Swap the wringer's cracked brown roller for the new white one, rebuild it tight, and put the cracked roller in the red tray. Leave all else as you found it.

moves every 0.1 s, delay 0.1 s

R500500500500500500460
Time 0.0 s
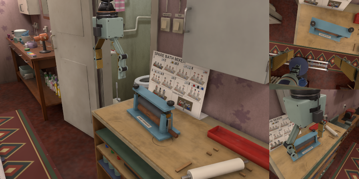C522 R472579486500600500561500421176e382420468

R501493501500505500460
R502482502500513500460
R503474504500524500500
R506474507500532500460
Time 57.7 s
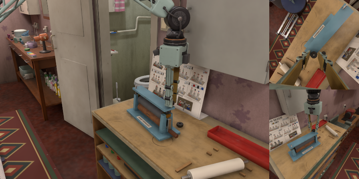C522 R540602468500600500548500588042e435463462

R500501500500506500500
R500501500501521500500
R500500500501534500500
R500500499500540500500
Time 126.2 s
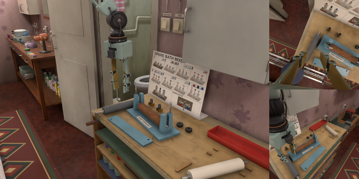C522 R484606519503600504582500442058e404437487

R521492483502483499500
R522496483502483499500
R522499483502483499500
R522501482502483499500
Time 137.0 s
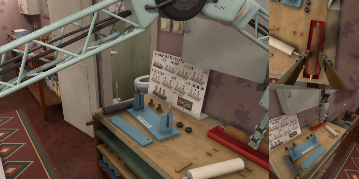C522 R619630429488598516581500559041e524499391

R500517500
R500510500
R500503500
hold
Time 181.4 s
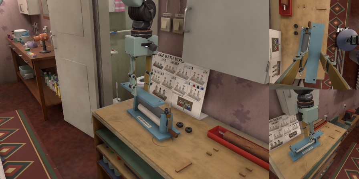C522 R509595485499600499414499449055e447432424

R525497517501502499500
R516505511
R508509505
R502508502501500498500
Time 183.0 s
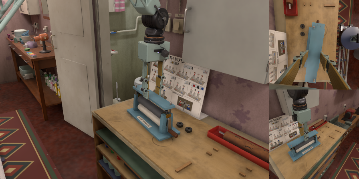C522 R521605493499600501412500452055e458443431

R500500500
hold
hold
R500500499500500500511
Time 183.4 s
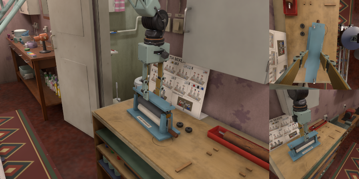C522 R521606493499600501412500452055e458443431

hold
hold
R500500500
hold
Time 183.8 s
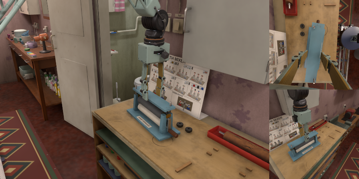C522 R521606493500600501412500452066e458443431

hold
R500498500
R500489500500499500500
R501478499499498499500
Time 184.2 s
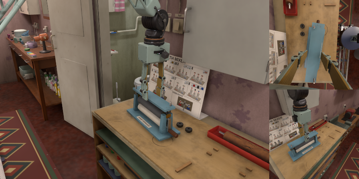C522 R521605493500600501413500451066e457442431

R506469496499496499500
R512467493500493500500
R519473486500490501500
R525481479500489501500
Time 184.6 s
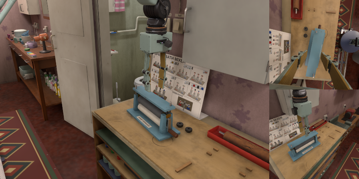C522 R526592489500600501418501443066e455437425

R533489473500487500500
R538495467499485500500
R538502468499485500500
R537510473500486500500
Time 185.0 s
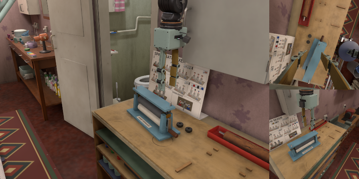C522 R541589477499600501432500427066e463438418

R535519480500487499500
R534526487499487498500
R530536494499486498500
R527542499499485499500
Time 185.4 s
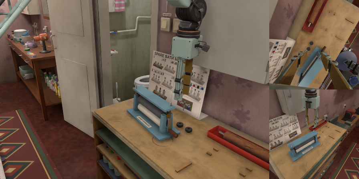C522 R555599471499600501448500414066e475447418

R521548501500484498500
R516551503500484498500
R510551502500486498500
R507547503501489498500
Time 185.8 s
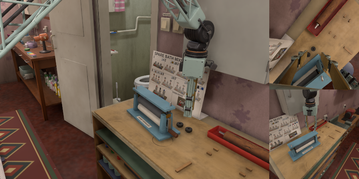C522 R562620471498600500469499405066e486461423

R503537502501493498500
R501524501501496498500
R499512501
R499504500
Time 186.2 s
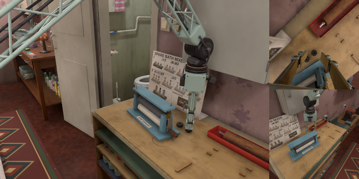C522 R563632472499600500476500403066e490467425

R499500500500500499500
R500500500
R500501500500500500482
R500505500
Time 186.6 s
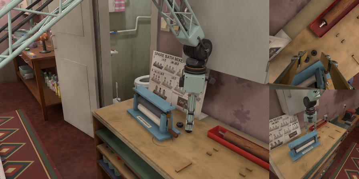C522 R563632472500600500477500403066e490467425

R500510501
R500514501
R500515500
R500513500
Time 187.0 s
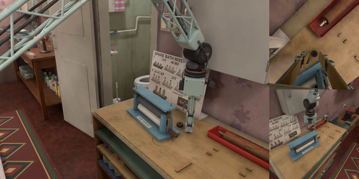C522 R563636472500600500476500403048e491469426

R500510500
R500505500
hold
hold
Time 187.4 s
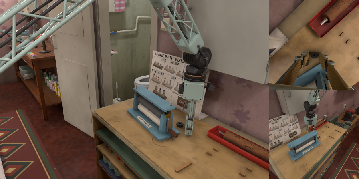C522 R563640472500600500476500403048e493472427

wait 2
R500500500500500500460
R500500500500500500460
R500500500500500500460
hold
R500500500500500500460
hold
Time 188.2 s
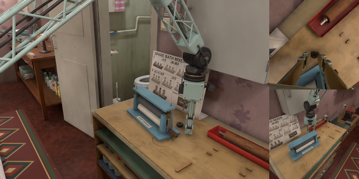C522 R563640472500600500476500403031e493472427

hold
hold
R500495500500497500500
R500486500500493500500
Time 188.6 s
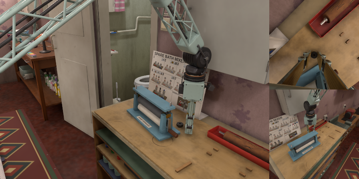C522 R563639472500600500478500402030e492471427

R499476500500486500500
R498470499500475500500
R497468499499467500500
R497470499499464500500
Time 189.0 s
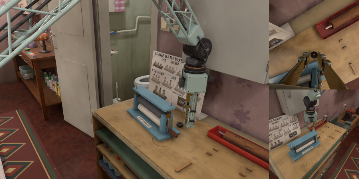C522 R563629472501600501505501400030e489466425

R497473500499463501500
R495474500499462501500
R494474500500462501500
R493474499500462500500
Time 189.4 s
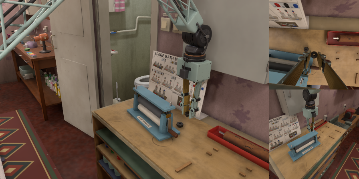C522 R560616471500600500563500423030e483457422

R493474498500462500500
R493474498500462501500
R492475498499462501500
R491476499499462501500
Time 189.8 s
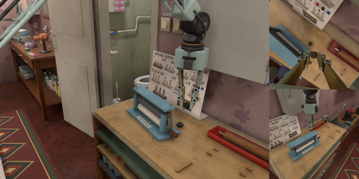C522 R557605471500600501595500469030e477450419

R490475499499462500500
R490475498500462500500
R489475498500462501500
R490475499500462501500
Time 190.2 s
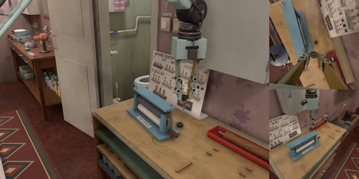C522 R554595470501600501598499519030e472445417

R489476499499462501500
R488476498499462500500
R487477498500462500500
R486478498500462501500
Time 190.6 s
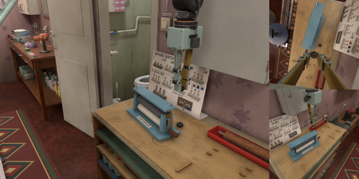C522 R549585469501600500572499569030e466439414

R485482497499464501500
R484489497499467501500
R486500498500470501500
R490515499500472501500
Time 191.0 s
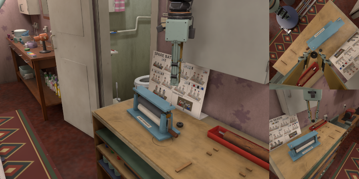C522 R542578468501600500528499596030e459433411

R494523499500476501500
R497523499500481500500
R499516500500488500500
R500508500500494500500
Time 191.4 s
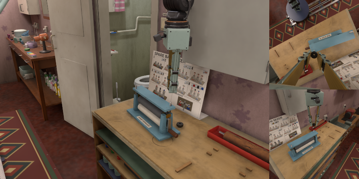C522 R540588468500600500494500600030e461435413

hold
R500499500
hold
hold
R500508501
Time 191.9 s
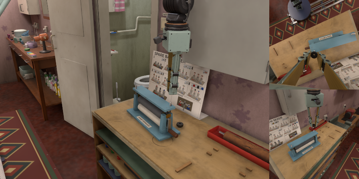C522 R540588468500600500492500600030e461435413

R499516501
R499521501
R499520500
R500518500
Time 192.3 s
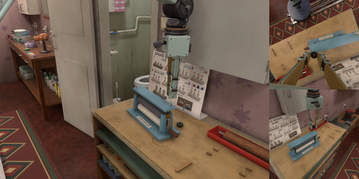C522 R539595468499600500493500600030e464438415

R500515500
R500511500
R500509500
R500505500
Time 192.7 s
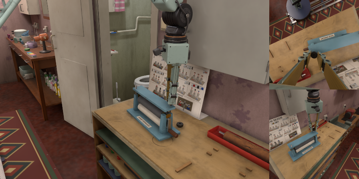C522 R540601468500600500493500600030e466440417

hold
hold
R500500501500518500500
R500500501500535500500
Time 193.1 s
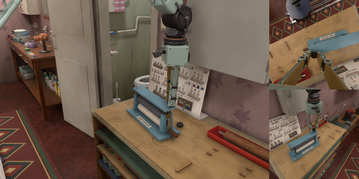C522 R540602468500600500495500600030e466440417

R500500500500541500500
R500500500500541500500
R500500501500542500500
R500500501500541500500
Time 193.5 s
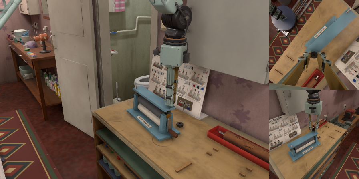C522 R540602468500600500547500589030e466440417

R500500501500541500500
R500500501500541500500
R500500501500541500500
R500500501500541500500
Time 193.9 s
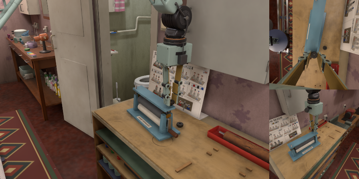C522 R539602468500600500589500545030e466440417

R500500501500541500500
R500500501500541500500
R500500501500541500500
R500500501500541500500
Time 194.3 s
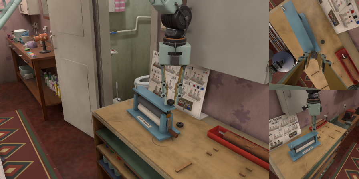C522 R539602468500600500599500485030e466440417

R500500501501541500500
R500500501501541500500
R500500501500541500500
R500500501500541500500
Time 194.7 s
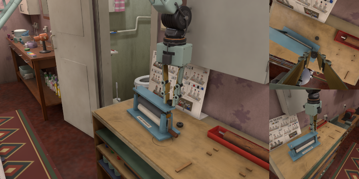C522 R539602468500600500567500425030e466440417

R500500501501541500500
R500500501501541500500
R501500501500541500500
R500500501500541500500
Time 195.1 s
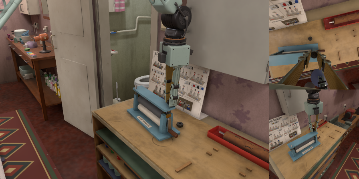C522 R539602468500600500519500402030e466440417

R500500501501541500500
R500500501501541500500
R500500500501541500500
R500500500501542500500
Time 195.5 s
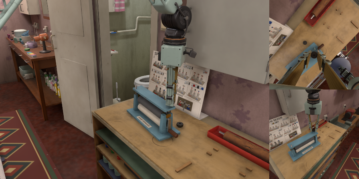C522 R539602468500600500452500412030e466440417

R500500501500541500500
R500500501501541500500
R500500501501541500500
R500500500501541500500
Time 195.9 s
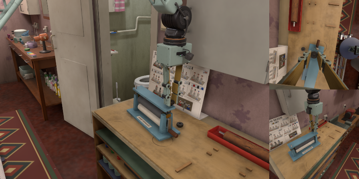C522 R539602468500600500410500456030e466440417

R500500500500541500500
R500500500500541500500
R500500501500541500500
R500500501500536500500
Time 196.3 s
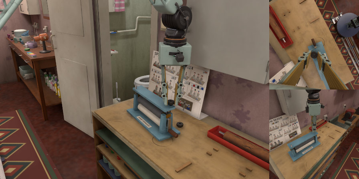C522 R539602468500600500401500516030e466440417

R500500501500521500500
hold
hold
R500500500500500500512
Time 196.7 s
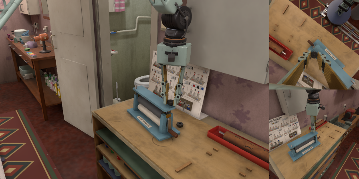C522 R539602468500600500409500542030e466440417

hold
hold
hold
R500500500500499500500
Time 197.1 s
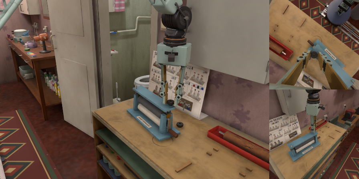C522 R539602468500600500409500542042e466440417

R500500500500487500500
R500500500500471500500
R500500500500461500500
R500500500500459500500
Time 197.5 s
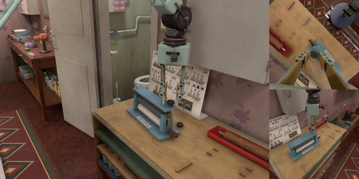C522 R539602468500600500403500523042e466440417

R500500500500459500500
R500500500500459500500
R500500500500459500500
R500500500500459500500
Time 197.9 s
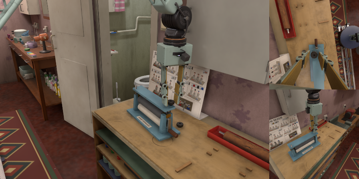C522 R540602468500600500408500462042e466440417

R500500500500459500500
R500500500500459500500
R500500500500459500500
R500500500500459500500
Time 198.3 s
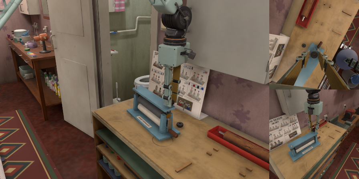C522 R539602468500600500453500412042e466440417

R500500500500459500500
R500500500500459500500
R500500500500459500500
R500500500500459500500
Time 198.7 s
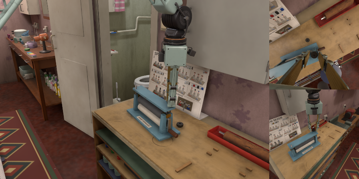C522 R539602468500600500513500401042e466440417

R500499500500459500500
R500499500500459500500
R500500500500459500500
R500501500500459500500
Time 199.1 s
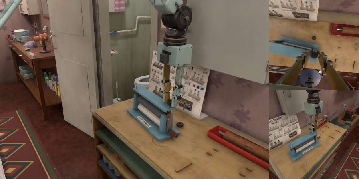C522 R539602468500600500562500422042e466440417

R500500500500459499500
R500499500500459499500
R500499500500459500500
R501501500500459500500
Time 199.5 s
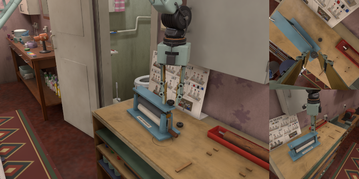C522 R539602468500600500598500479042e466440417

R500501500500459500500
R500500500500459500500
R500500500500459500500
R500500500500459500500
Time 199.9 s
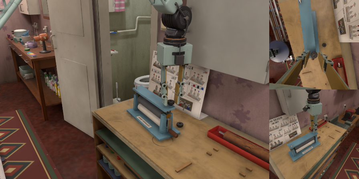C522 R540602468500600500594500533042e466440417

R500500500500459500500
R500500500500460500500
R500500500500459500500
R500499500500459499500
